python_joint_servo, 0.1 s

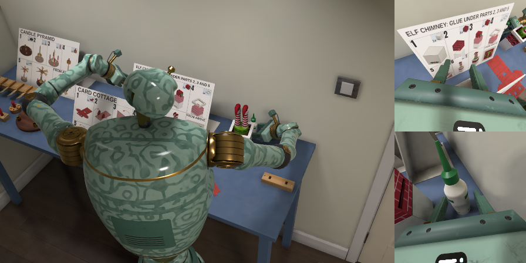R joints 40 37 -30 41 -81 74 -121, 579 -331 35, 48 76 -43, 84 -54 0, 62. L joints 90 51 -82 89 -94 61 -41, 598 192 286, 38 -58 -72, -84 -54 0, 46. Torso joints 362. Base. Camera -836 -291 1375, 72 11 -69, 9 -99 -6
right.servo_j([0.698, 0.642, -0.530, 0.721, -1.410, 1.291, -2.117])
right.gripper.move(0.062)
left.servo_j([1.563, 0.894, -1.429, 1.561, -1.636, 1.065, -0.717])
left.gripper.move(0.046)
torso.move(0.362)
base.move(0.000, 0.000, 0.000)

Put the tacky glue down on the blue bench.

right.servo_j([0.656, 0.705, -0.513, 0.807, -1.394, 1.298, -2.084])
left.servo_j([1.564, 0.895, -1.429, 1.566, -1.638, 1.064, -0.712])
